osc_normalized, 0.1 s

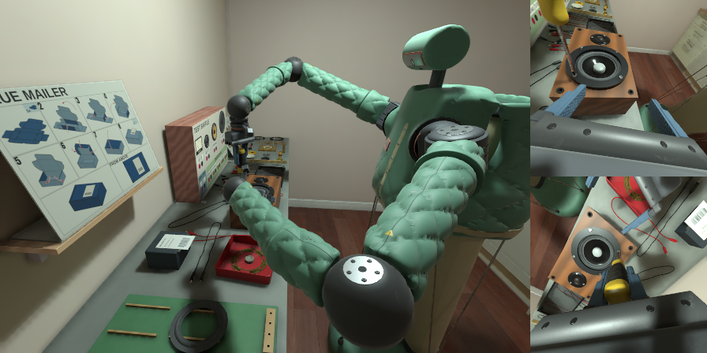R 724 24 1102, 0 -1 -100, 62 78 0, 29. L 640 103 984, -18 -83 -53, -98 22 0, 110. Base. Camera 495 952 1443, 13 -91 -40, -99 -14 1

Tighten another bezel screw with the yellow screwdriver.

[0.000, 0.000, 0.000, 0.001, 0.000, -0.332, 0.65, 0.000, 0.000, 0.000, 0.000, 0.000, 0.000, -1.00, 0.000, 0.000, 0.000]
